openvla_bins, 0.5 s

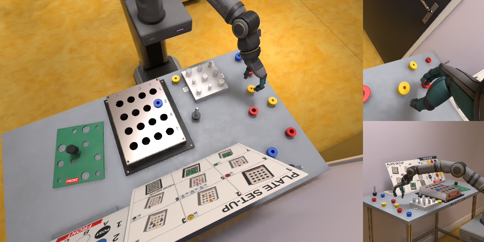R 271 -151 692, 1 37 93, 60 74 -30, 46, tips 12 10 104, 18 68 105, 3 69 105. Base. Camera 660, -1 -37 -93

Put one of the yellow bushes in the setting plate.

133 130 136 128 127 126 145 128 128 128 128 128 128 128 128 128 128 128 128
